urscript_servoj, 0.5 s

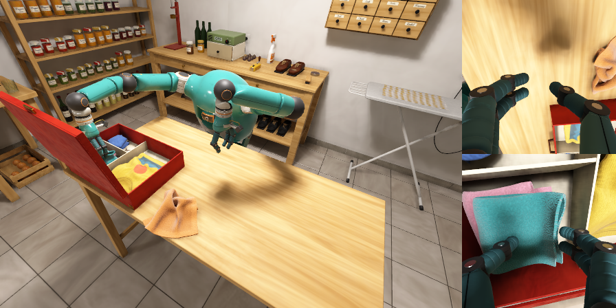R joints 128 51 -88 44 110 -87 -66, 707 -216 77, 8 14 -99, 4 99 14, 56, tips 0 -38 145, 12 36 146, -12 36 146. L joints 138 87 -78 100 -66 107 36, 482 296 191, -1 -1 -100, 98 -17 -1, 28, tips 0 23 145, 12 -22 147, -12 -22 147. Torso joints 326. Base. Camera 1071 651 714, -69 -37 -63, -51 86 5
servoj([2.2403, 0.8829, -1.5335, 0.7604, 1.9159, -1.5267, -1.1564]) # right
rq_move(141) # right
set_thumb([0.000, -0.038, 0.145]) # right
set_index([0.012, 0.036, 0.146]) # right
set_middle([-0.012, 0.036, 0.146]) # right
servoj([2.4075, 1.5264, -1.3609, 1.7416, -1.1511, 1.8628, 0.6348]) # left
rq_move(198) # left
set_thumb([0.000, 0.023, 0.145]) # left
set_index([0.012, -0.022, 0.147]) # left
set_middle([-0.012, -0.022, 0.147]) # left
set_torso([0.326])
set_base([0.000, 0.000, 0.0000])

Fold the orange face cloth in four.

servoj([2.2509, 0.8601, -1.5357, 0.7614, 1.9034, -1.5336, -1.1322]) # right
rq_move(142) # right
set_thumb([0.000, -0.037, 0.145]) # right
set_index([0.012, 0.036, 0.147]) # right
set_thumb([0.000, 0.024, 0.146]) # left
